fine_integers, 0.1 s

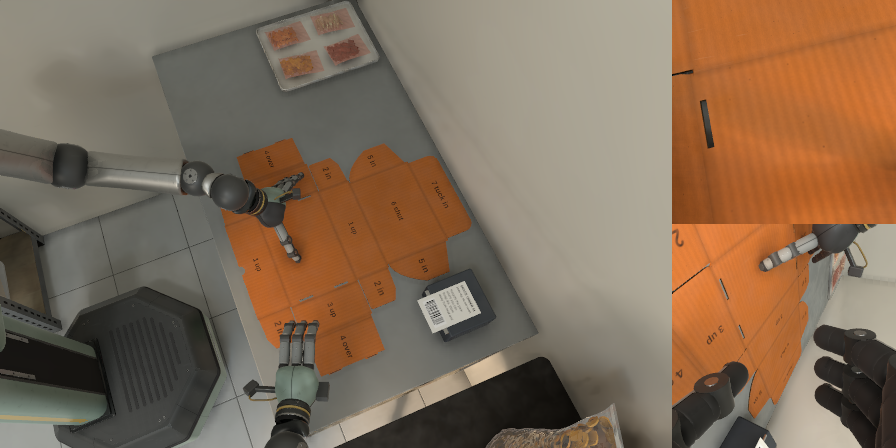R 557 -246 911, 43 79 -43, 5 46 89, 44, tips 0 -34 145, 23 28 146, 0 28 146, -23 28 146. L 648 54 766, 54 -12 -83, -31 -95 -6, 126, tips 0 103 124, 23 -102 129, 0 -102 129, -23 -103 128. Base. Camera 546 -430 1929, 14 35 -93, 92 -39 0
55733,-24643,91063,3808,23680,14219,4442,0,-3371,14452,2303,2840,14644,0,2841,14644,-2303,2841,14643,64783,5352,76587,29375,-4924,9038,12610,0,10311,12424,2303,-10227,12861,0,-10227,12861,-2303,-10312,12785,0,0,0

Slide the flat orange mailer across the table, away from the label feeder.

55844,-24655,90986,3818,23691,14220,4635,0,-3272,14443,2303,3050,14680,0,3050,14679,-2303,3051,14679,63693,5492,74913,29488,-4986,9010,12610,0,10120,12622,2303,-10182,12879,0,-10182,12879,-2303,-9855,13127,-6,-7,-1
